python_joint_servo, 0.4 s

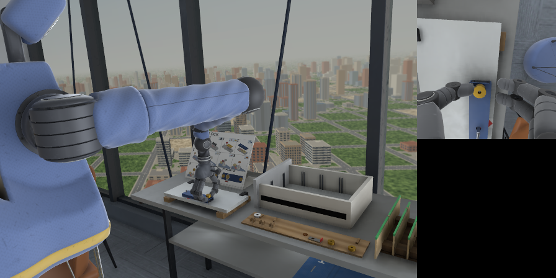R joints 92 5 -111 84 -70 3 -18, 765 137 62, 0 0 -100, -99 -14 0, 40, tips 0 -34 160, 15 29 160, -15 29 160. Torso joints 742. Base. Camera -163 -959 684, 64 73 -23, 74 -67 -8
arm.servo_j([1.598, 0.079, -1.934, 1.459, -1.215, 0.059, -0.323])
arm.gripper.move(0.040)
arm.move_thumb(0.000, -0.034, 0.160)
arm.move_index(0.015, 0.029, 0.160)
arm.move_middle(-0.015, 0.029, 0.160)
torso.move(0.742)
base.move(0.000, 0.000, 0.000)

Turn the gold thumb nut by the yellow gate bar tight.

arm.servo_j([1.592, 0.087, -1.936, 1.430, -1.215, 0.066, -0.353])
arm.gripper.move(0.034)
arm.move_thumb(0.000, -0.028, 0.159)
torso.move(0.744)
